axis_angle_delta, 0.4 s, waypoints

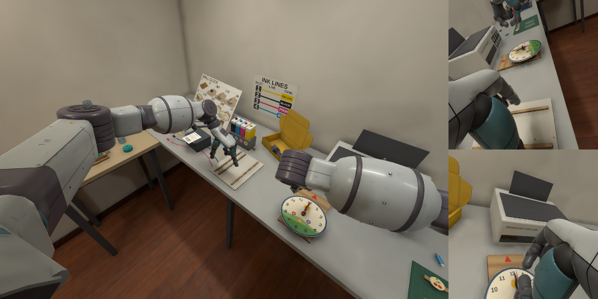R 640 -79 170, 18 4 -98, 61 -79 8, 2, tips 24 42 133, 27 75 136, 8 54 92. L 731 278 102, -13 0 -99, 3 100 0, 76, tips 21 7 153, 21 -123 155, 9 -55 93. Base. Camera 150 33 718, 69 29 -66, 39 -92 0

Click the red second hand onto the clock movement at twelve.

right position: 1.3 3.2 1.6; rotation: -0.77 0.59 -0.24 0.2; gripper: 0.2; thumb: 0.0 0.0 0.0; index: 0.0 0.0 0.0; middle: 0.0 0.0 0.0
left position: 0.0 0.0 0.0; gripper: 7.6; thumb: 0.0 0.0 0.0; index: 0.0 0.0 0.0; middle: 0.0 -0.1 -0.1
base: 0.0 0.0 0.0
